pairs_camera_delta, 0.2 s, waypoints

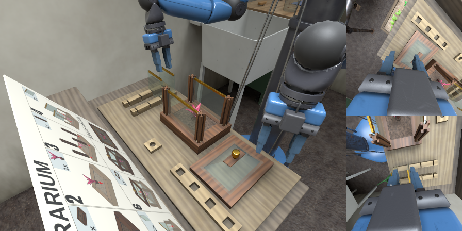R -35 -183 738, 18 86 48, -79 42 -45, 33. L 224 77 436, -7 85 52, -90 -28 33, 51. Base. Camera 540, -2 -75 -67

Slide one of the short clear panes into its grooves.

R: position x=-32 y=-4 z=+28 rotation rx=+1.2 ry=-0.5 rz=+0.6 | L: position x=+0 y=+0 z=+0 | base forward=+0 left=+0 turn_left=+0.0
